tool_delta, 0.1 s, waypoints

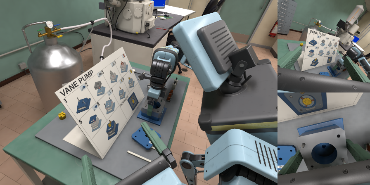R 118 523 564, 1 100 -1, 38 0 92, 108. L -16 257 164, -40 16 90, 85 -32 43, 110. Base. Camera 588, 5 62 78, 100 -9 0

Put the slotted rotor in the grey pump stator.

R501505464500500500500 L500500500 B500500500
